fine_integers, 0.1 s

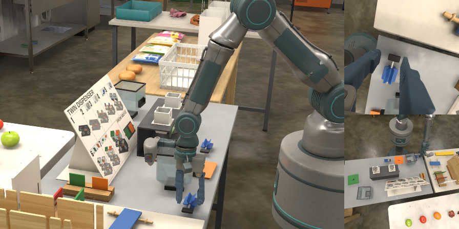R 413 289 62, -2 13 -99, 99 15 0, 50. Base. Camera -29 1536 888, 34 -86 -38, -92 -38 4
41341,28882,6175,-19781,-23125,-1271,4980,0,0,0

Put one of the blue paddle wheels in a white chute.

41345,28870,5859,-19780,-23129,-1265,4980,-4,9,0
